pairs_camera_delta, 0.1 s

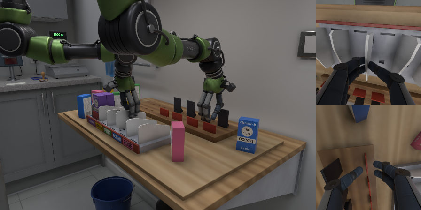R 188 40 826, -11 98 17, -78 2 -63, 23, tips 0 -21 145, 12 20 147, -12 20 147. L -99 30 858, 21 96 21, -60 -4 80, 0, tips 0 6 144, 12 -8 146, -12 -8 146. Base. Camera 338, 0 -97 -25

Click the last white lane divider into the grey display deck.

R: position x=+0 y=+0 z=+0 thumb thumb_x=+0 thumb_y=+0 thumb_z=+0 index index_x=+0 index_y=+0 index_z=+0 middle middle_x=+0 middle_y=+0 middle_z=+0 | L: position x=-1 y=+2 z=+2 rotation rx=-1.2 ry=+0.5 rz=-0.5 thumb thumb_x=+0 thumb_y=-33 thumb_z=-25 index index_x=+0 index_y=+31 index_z=-20 middle middle_x=+0 middle_y=+31 middle_z=-19 | base forward=+0 left=+0 turn_left=+0.0
